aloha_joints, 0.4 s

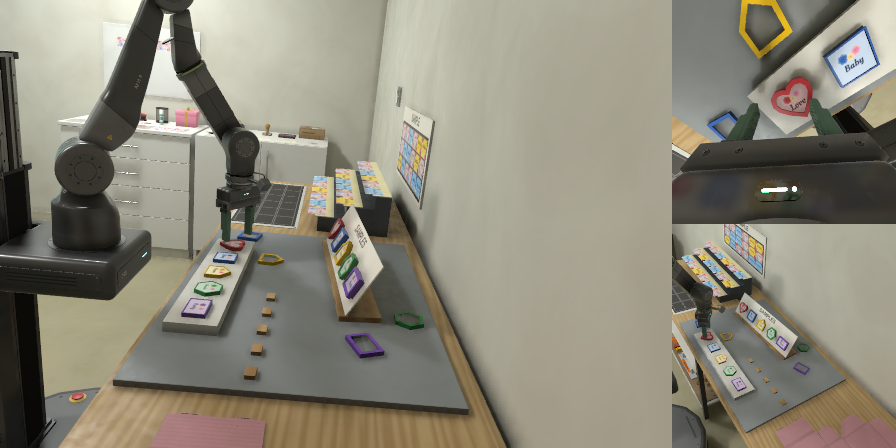R joints -26 31 115 0 33 -121, 395 90 65, 1 0 -100, -55 -83 -1, 69. Torso joints 442. Base. Camera 597 -1148 487, 3 96 -29, 99 0 10
[-0.452, 0.543, 2.008, 0.002, 0.583, -2.105, 0.62, 0.442, 0.000, 0.000, 0.000]

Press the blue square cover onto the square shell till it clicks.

[-0.662, 0.617, 1.878, -0.003, 0.642, -2.209, 0.62, 0.442, 0.000, 0.000, 0.000]
